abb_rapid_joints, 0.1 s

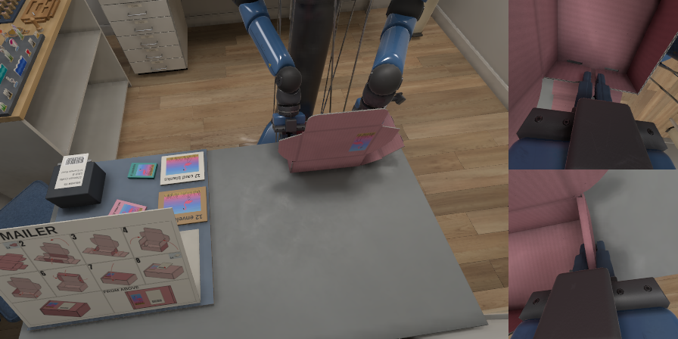R joints -17 -27 104 -17 -45 27, 369 -177 31, 58 -5 -82, -4 -100 3, 14. L joints -31 -4 100 0 -96 -59, 366 44 69, 0 0 -100, -100 0 0, 9. Torso joints 796. Base. Camera 848 -333 761, -50 4 -86, 13 99 -2
T_ROB_R: MoveAbsJ [-16.7,-27.1,104.1,-17.3,-45.1,26.9], vmax, fine, tool0;
T_ROB_R: g_MoveTo 13.9;
T_ROB_L: MoveAbsJ [-31.1,-3.5,99.5,-0.4,-95.9,-59.0], vmax, fine, tool0;
T_ROB_L: g_MoveTo 9.3;
Set_torso [795.8];
Set_base [0.0,0.0,0.0];

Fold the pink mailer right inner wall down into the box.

T_ROB_R: MoveAbsJ [-16.9,-26.9,104.1,-18.6,-45.8,28.1], vmax, fine, tool0;
T_ROB_R: g_MoveTo 9.8;
T_ROB_L: MoveAbsJ [-31.0,-3.6,98.7,-0.2,-95.4,-59.1], vmax, fine, tool0;
T_ROB_L: g_MoveTo 10.3;
Set_base [-0.1,0.2,0.0];
